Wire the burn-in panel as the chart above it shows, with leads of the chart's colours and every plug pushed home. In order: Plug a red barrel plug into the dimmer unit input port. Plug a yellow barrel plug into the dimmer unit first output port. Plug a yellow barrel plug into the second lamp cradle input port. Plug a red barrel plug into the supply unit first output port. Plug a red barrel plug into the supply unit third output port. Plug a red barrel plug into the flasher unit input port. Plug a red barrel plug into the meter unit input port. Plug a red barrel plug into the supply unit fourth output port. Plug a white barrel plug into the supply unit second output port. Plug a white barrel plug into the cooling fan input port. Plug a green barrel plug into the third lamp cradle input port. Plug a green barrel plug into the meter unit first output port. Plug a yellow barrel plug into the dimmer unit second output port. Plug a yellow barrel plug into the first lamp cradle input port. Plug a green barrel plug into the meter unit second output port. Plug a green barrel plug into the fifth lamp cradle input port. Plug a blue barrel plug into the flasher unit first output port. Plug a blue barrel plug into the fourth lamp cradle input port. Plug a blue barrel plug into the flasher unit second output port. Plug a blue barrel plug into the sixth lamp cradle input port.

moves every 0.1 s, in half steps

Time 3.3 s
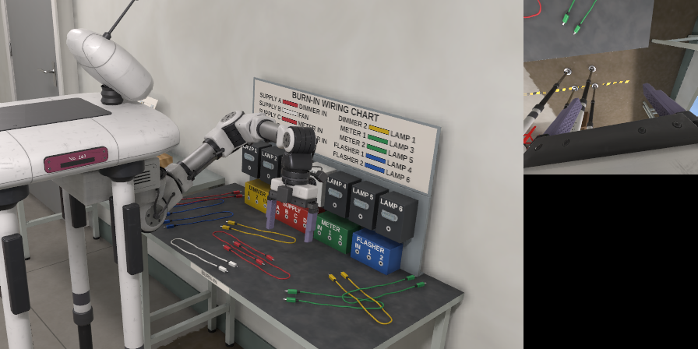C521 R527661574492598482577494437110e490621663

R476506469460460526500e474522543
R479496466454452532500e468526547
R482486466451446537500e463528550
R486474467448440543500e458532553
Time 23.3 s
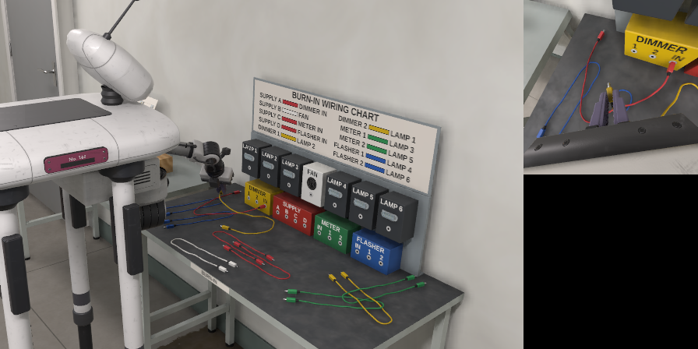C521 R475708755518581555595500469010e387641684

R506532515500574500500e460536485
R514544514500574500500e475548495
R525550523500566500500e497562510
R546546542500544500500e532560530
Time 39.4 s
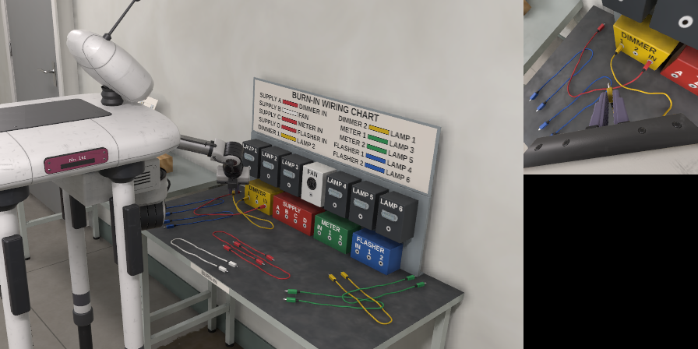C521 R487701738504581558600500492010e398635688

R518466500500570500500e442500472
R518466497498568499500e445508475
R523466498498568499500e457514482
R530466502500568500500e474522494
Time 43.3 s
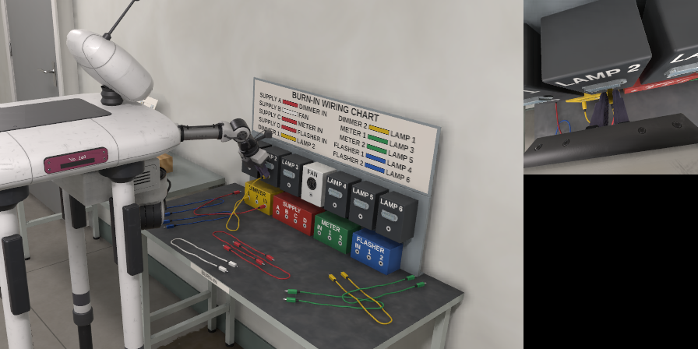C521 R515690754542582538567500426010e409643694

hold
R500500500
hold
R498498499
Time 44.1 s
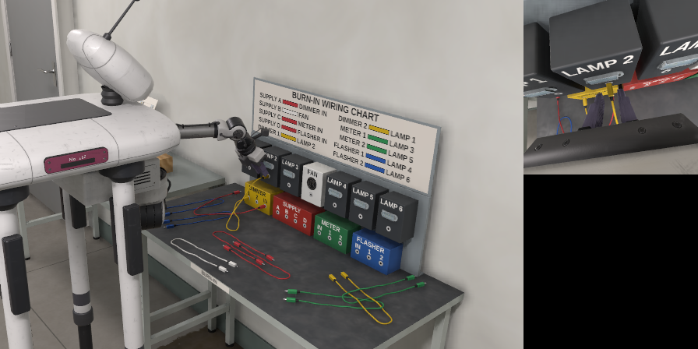C521 R511687750543581539567500426025e403642692

R424492441e416480460
R414504441e408490454
R407514471e414508456
R405518514499504502500e427520462
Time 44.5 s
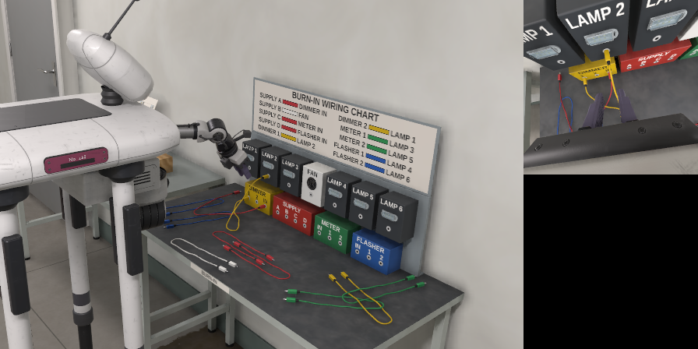C521 R494686740543581540567500426025e386639683

R408522550e444534474
R412522567497504500500e456540481
R415520572e469538487
R416518575500504500500e475538489
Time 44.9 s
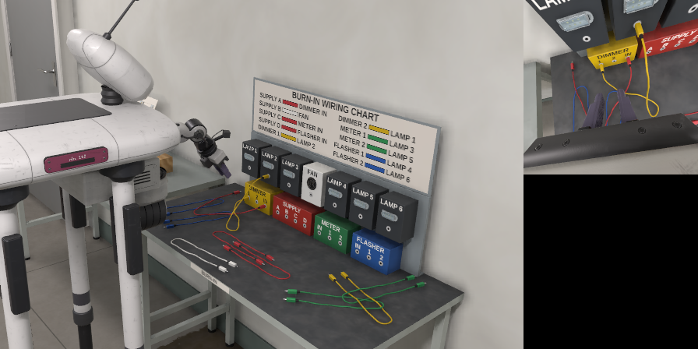C521 R476690752544581538565500424025e377646679

R417520574e482536493
R418518575500504500500e488532495
R424522577e499536504
R434526581500502500500e513538516
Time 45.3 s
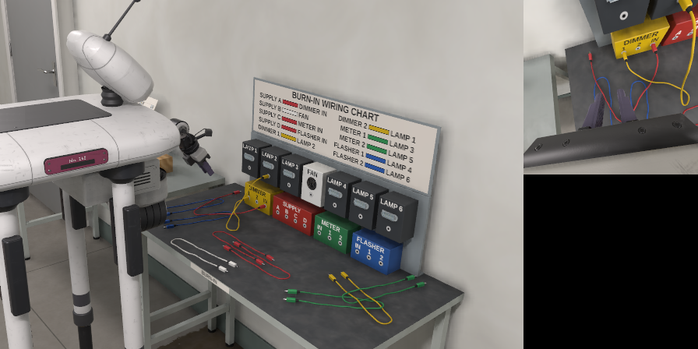C521 R460694767545581536563500422025e374654678

R476538582502502501500e537530531
R524550577e562526544
R563554571e581532553
R574554568e593532555
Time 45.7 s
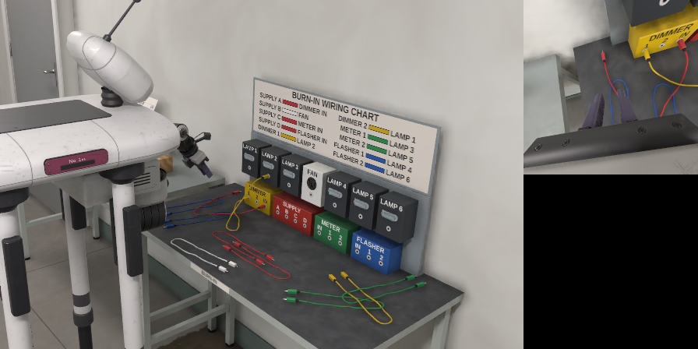C521 R461703782545582536562500421025e385661686

R578554566e601524551
R578556566
R575550560
R565544553
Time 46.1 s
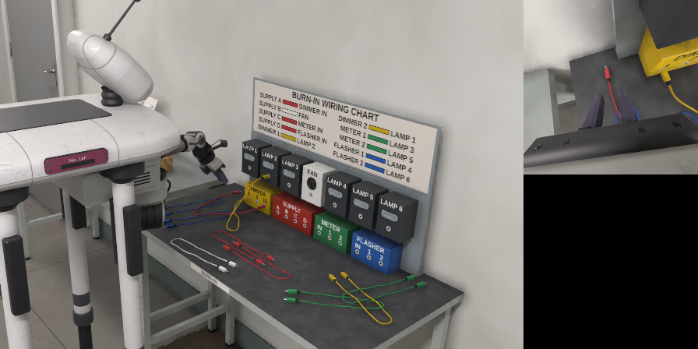C521 R475714795545582536562500421025e406666695

R552534541
R538524529
R523512517
R509504508
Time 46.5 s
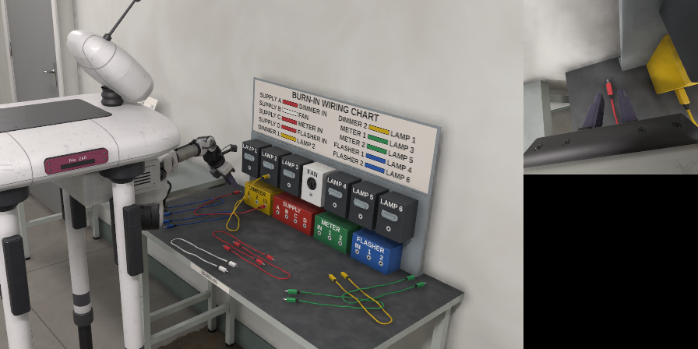C521 R483720802545582536562500422025e421670698

hold
hold
hold
R507514511500502497500
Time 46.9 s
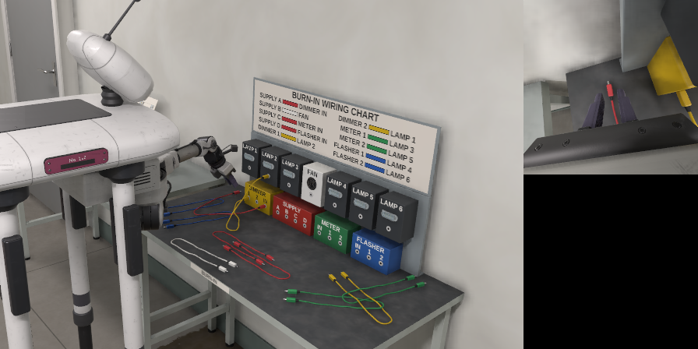C521 R483720802545581537562501422025e421670698

R513528519
R513538516
R509532508
R502522504
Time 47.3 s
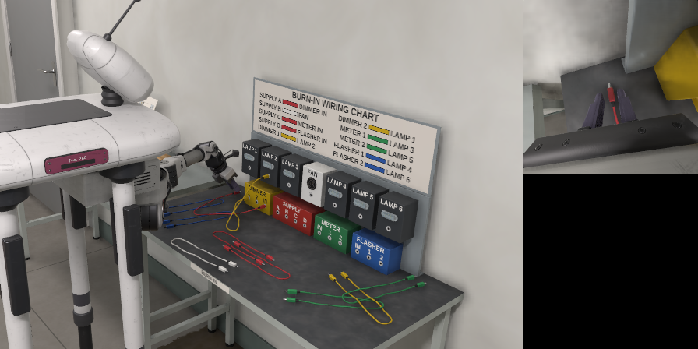C521 R485726805546581536561500421025e430673698

R502514501
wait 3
R500500500500500500475
hold
hold
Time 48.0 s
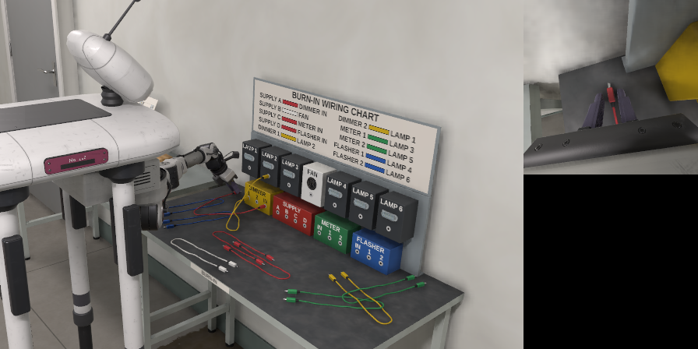C521 R485728805546581536562500421025e431674698

hold
hold
hold
R498498499
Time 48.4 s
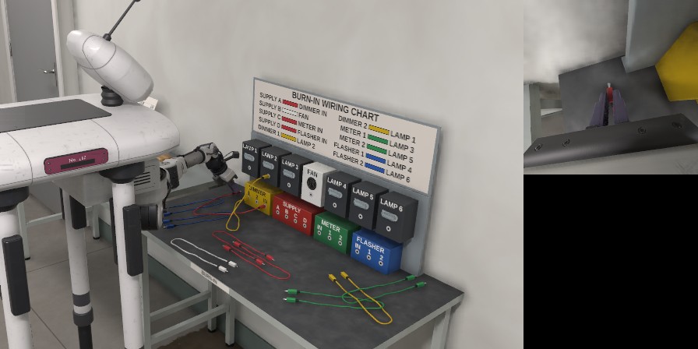C521 R485728805546581536562500421010e431674698

R488488490
R473472480499500502500e430480499
R456454465
R445440454
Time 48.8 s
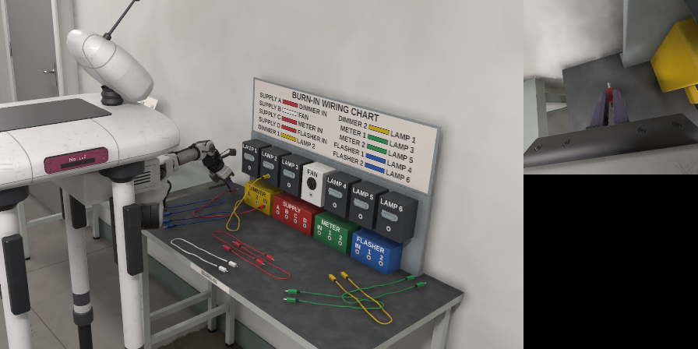C521 R481723801546581536562500421010e419671698

R436434443
R431426442e387460470
R431424439
R431424439
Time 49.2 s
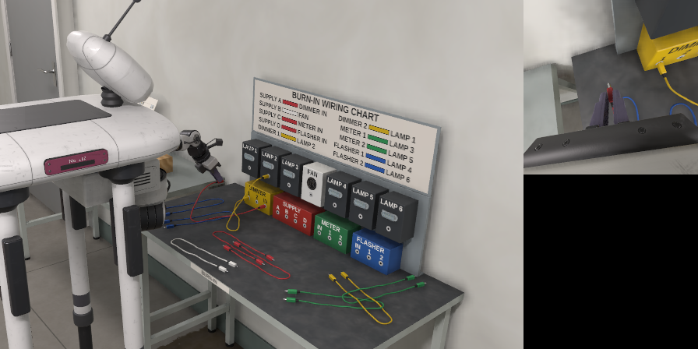C521 R468709790546581536562500421010e395664691

R434424436
R440430431e418460449
R472450416
R507474401499498502500
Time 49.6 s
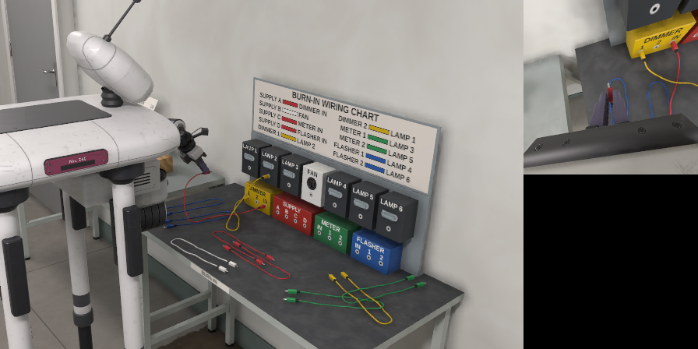C521 R457696775546581536562500421010e378656681

R538498396e456476463
R552510398500498500500e469480474
R558516397498498499500e480480480
R558518397498498499500e489478485
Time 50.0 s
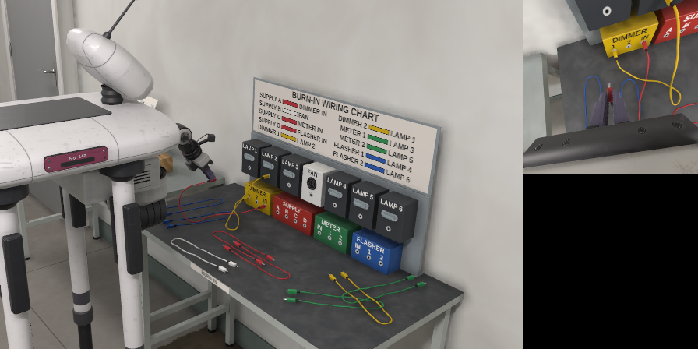C521 R466697755545581537563500423010e371652675

R557520399500498500500
R558516400500498500500
R560518398500496500500
R560520398e515484510
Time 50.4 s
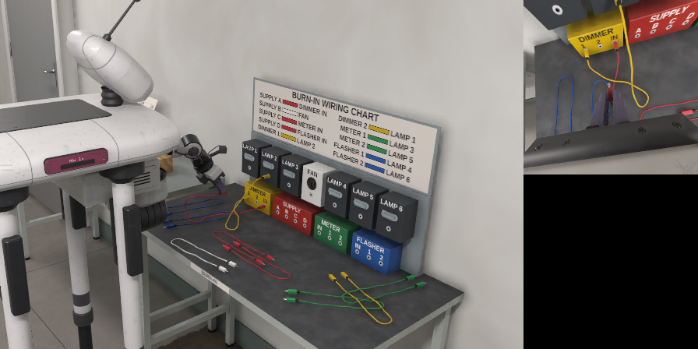C521 R478700734544581538565500424010e371648674

R563524404500498500500e526484519
R567528418500498500500e541494532
R575542461e561516549
R582556512e576532559
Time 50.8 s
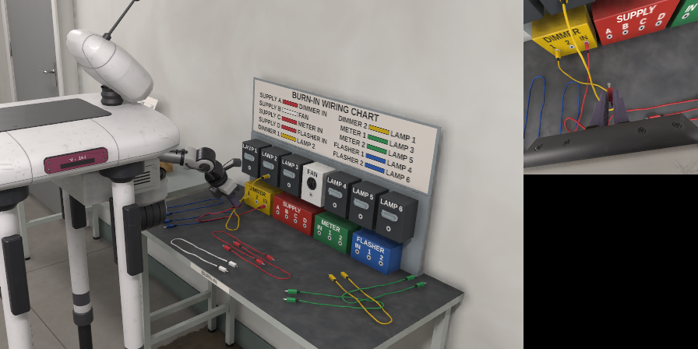C521 R492706719543581539566500425010e379648680

R584558550e586542559
R582552564e587540552
R574542565e580532541
R564534557e572526532
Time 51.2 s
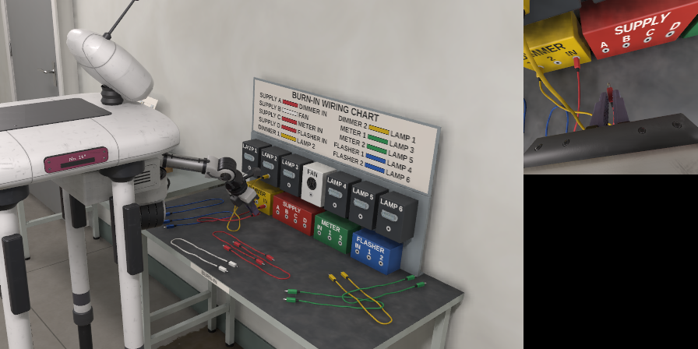C521 R508717730543582538566500425010e395655691

R548524546e553518521
R534516534
R517508520
hold
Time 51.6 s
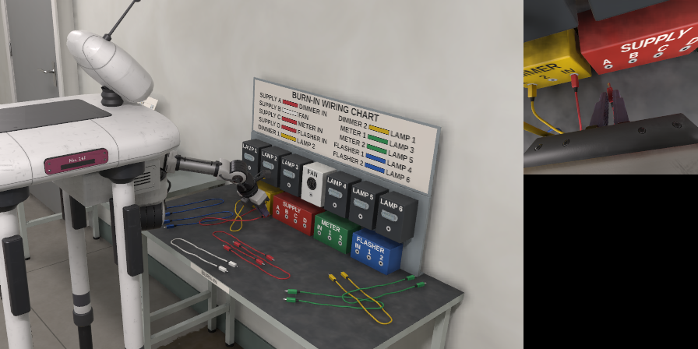C521 R516721737543582538566500425010e404658694

hold
hold
R516498506
R531496510498498499500
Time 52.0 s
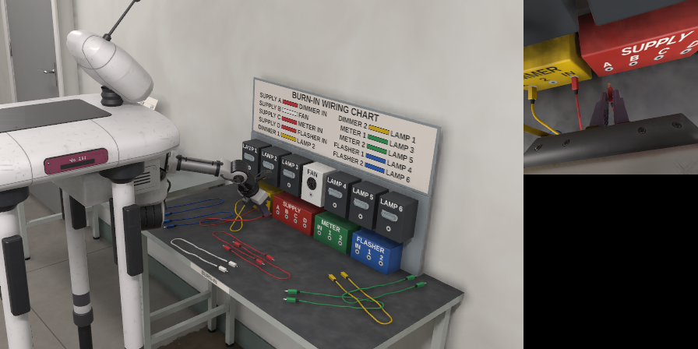C521 R518721738544581538566500425010e405658695

R535496514
R526498516
R520500520
R521500518
